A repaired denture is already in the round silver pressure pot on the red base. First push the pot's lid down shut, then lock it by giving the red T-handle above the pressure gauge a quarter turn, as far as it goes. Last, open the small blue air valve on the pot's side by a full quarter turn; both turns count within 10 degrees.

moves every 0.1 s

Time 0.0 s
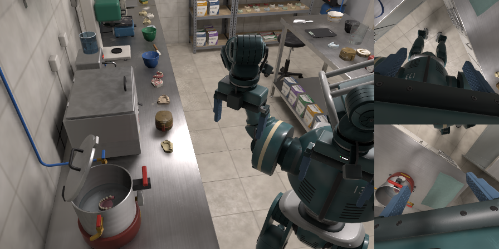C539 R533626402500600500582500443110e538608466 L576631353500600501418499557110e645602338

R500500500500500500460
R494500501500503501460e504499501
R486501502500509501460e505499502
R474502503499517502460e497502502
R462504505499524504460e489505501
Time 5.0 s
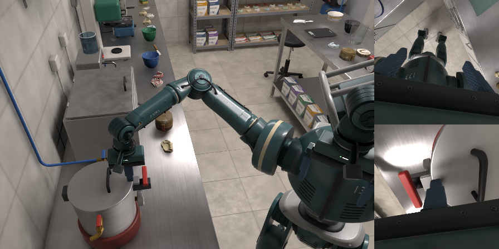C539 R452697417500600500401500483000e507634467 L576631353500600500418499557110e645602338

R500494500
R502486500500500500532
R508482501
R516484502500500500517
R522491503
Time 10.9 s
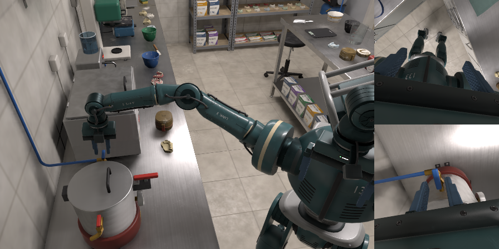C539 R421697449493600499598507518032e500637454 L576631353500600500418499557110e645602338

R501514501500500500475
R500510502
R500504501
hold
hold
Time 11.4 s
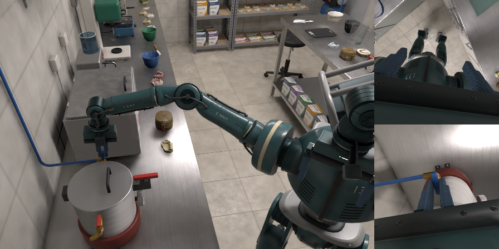C539 R421701450493600499598507517012e500638455 L576631353500600500418499557110e645602338

hold
R501500500500499499500
R500500499501491499500
R498500499501482500500
R497500498502470500500
R496500497504460500500
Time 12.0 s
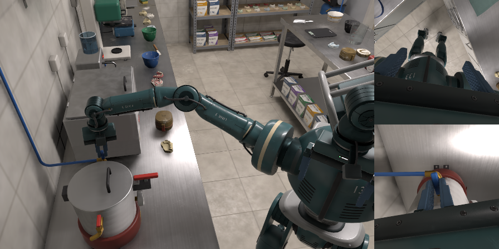C539 R420701449494600498591506542012e498640455 L576631353500600500418499557110e645602338

R496500495504454501500
R497500494504452501500
R498501493504450500500
R499501493504451500500
R500501493503457500500
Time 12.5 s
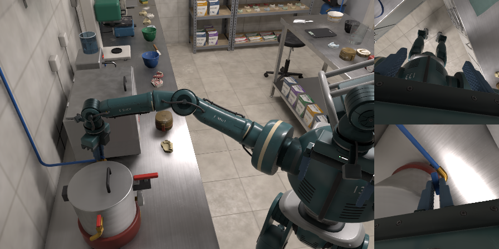C539 R418701447493600500525502597012e497643453 L576631353500600500418499557110e645602338

R501501494502463499500
R501501495502472499500
R501501497501481499500
R501501498501490499500
hold
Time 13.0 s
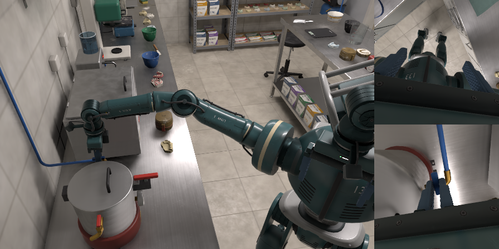C539 R418701445493600498482500598012e496644453 L576631353500600500418499557110e645602338

hold
R501501499500498500510
R501501499500498500509
hold
hold
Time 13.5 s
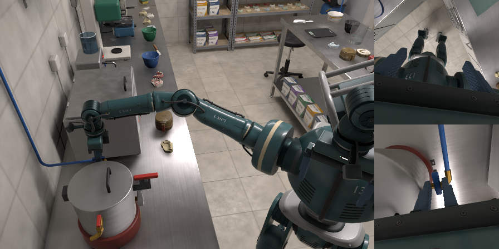C539 R418701445493600498481500598021e496644454 L576631353500600501418499557110e645602338

R501498501501499500503
R503492502
R506484502500500500513
R512475502
R518468501500500500522
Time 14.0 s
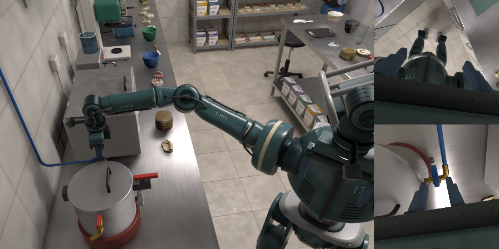C539 R421695446493600499480500598035e499640457 L576631353500600501418499557110e645602338

R527465498
R533465496500501499500
R533469496
R528474496
R521481497
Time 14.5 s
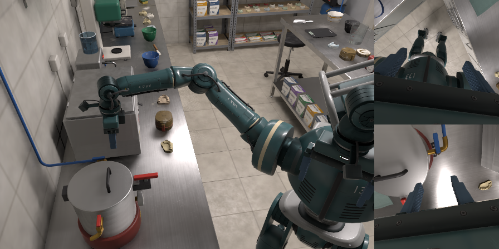C539 R436677444493600499480499598055e512627466 L576631353500600501418499557110e645602338

R514487497
R507493498
hold
hold
R500501500
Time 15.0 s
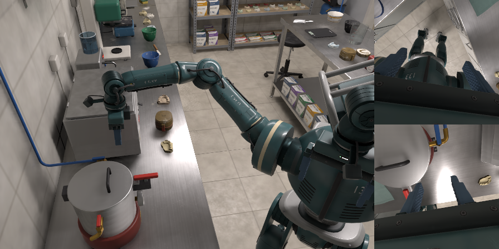C539 R440674443493600499480499598055e515625468 L576631353500600500418499557110e645602338

hold
hold
hold
hold
hold
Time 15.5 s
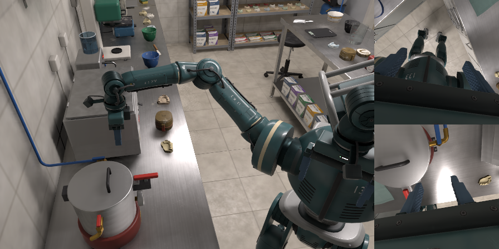C539 R440674443493600499480499598055e515625468 L576631353500600500418499557110e645602338

hold
hold
hold
hold
hold
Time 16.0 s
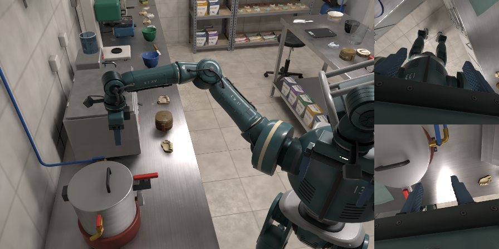C539 R440674443493600499480499598055e515625468 L576631353500600500418499557110e645602338

hold
hold
hold
hold
hold
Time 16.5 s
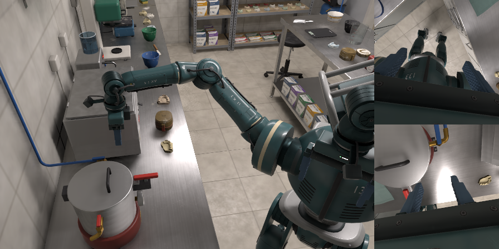C539 R440674443493600499480499598055e515625468 L576631353500600500418499557110e645602338

done
